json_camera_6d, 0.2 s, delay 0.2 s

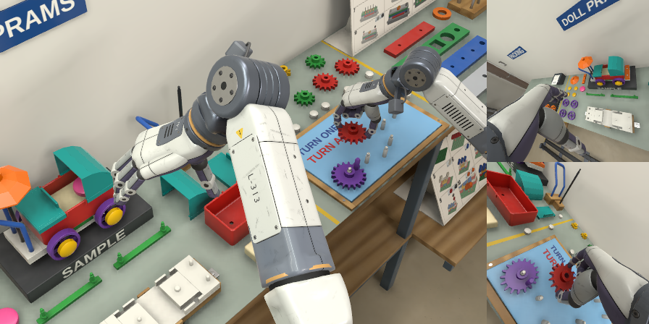R 248 -75 1424, -1 68 73, -92 -30 26, 34, tips 15 14 124, 15 80 126, 6 45 63, -10 41 57, -22 42 52. L -100 34 860, -1 68 73, 100 7 -5, 96, tips 15 12 123, 21 -106 124, 4 -106 125, -13 -107 122, -28 -104 102. Base. Camera 1074, 1 -68 -73
{"right": {"position": [0.248, -0.075, 1.424], "rotation": [-0.399, 0.668, -0.628, -0.917, -0.300, 0.264], "gripper": 0.034, "thumb": [0.015, 0.014, 0.124], "index": [0.015, 0.080, 0.126], "middle": [0.006, 0.045, 0.063], "ring": [-0.010, 0.041, 0.057], "little": [-0.022, 0.042, 0.052]}, "left": {"position": [-0.100, 0.034, 0.860], "rotation": [0.088, -0.730, 0.678, 0.996, 0.072, -0.051], "gripper": 0.096, "thumb": [0.015, 0.012, 0.123], "index": [0.021, -0.106, 0.124], "middle": [0.004, -0.106, 0.125], "ring": [-0.013, -0.107, 0.122], "little": [-0.028, -0.104, 0.102]}, "base": [0.000, 0.000, 0.000]}

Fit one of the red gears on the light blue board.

{"right": {"position": [0.284, -0.039, 1.416], "rotation": [-0.383, 0.673, -0.632, -0.923, -0.288, 0.253], "gripper": 0.019, "thumb": [0.016, 0.026, 0.123], "index": [0.016, 0.068, 0.124], "middle": [0.006, 0.045, 0.063], "ring": [-0.011, 0.042, 0.057], "little": [-0.022, 0.041, 0.051]}, "left": {"position": [-0.100, 0.034, 0.860], "rotation": [0.087, -0.730, 0.678, 0.996, 0.072, -0.051], "gripper": 0.096, "thumb": [0.015, 0.012, 0.123], "index": [0.021, -0.106, 0.124], "middle": [0.004, -0.106, 0.125], "ring": [-0.013, -0.107, 0.122], "little": [-0.028, -0.104, 0.102]}, "base": [0.000, 0.000, 0.000]}
